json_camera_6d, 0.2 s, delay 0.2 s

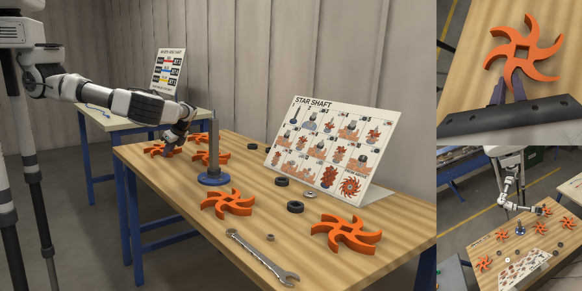R -218 32 1391, -43 73 52, 54 -26 80, 16. Base. Camera 446, 0 -96 -29
{"arm": {"position": [-0.218, 0.032, 1.391], "rotation": [-0.723, -0.630, 0.282, 0.536, -0.255, 0.804], "gripper": 0.016}, "base": [0.000, 0.000, 0.000]}

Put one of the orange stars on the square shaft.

{"arm": {"position": [-0.217, 0.012, 1.384], "rotation": [-0.724, -0.629, 0.283, 0.536, -0.255, 0.805], "gripper": 0.000}, "base": [0.000, 0.000, 0.000]}
